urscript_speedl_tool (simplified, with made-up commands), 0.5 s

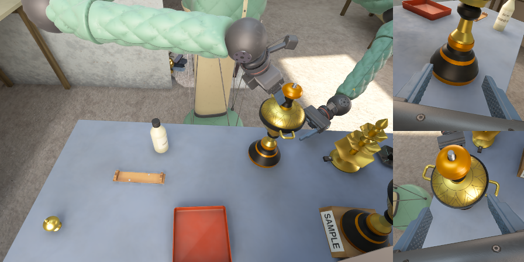R 210 408 472, 52 83 21, 41 -3 -91, 81. L 409 697 557, -86 31 -40, -42 0 91, 73. Base. Camera 792, 0 78 62, 100 0 0

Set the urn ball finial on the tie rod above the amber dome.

right: speedl(in_tool([-0.231, -0.017, -0.077, 0.03, -0.21, -0.19]), a=5)
right: rq_move(100)
left: speedl(in_tool([0.001, 0.001, 0.000, 0.00, 0.00, 0.00]), a=5)
left: rq_move(86)
set_base([0.000, 0.000, 0.000])
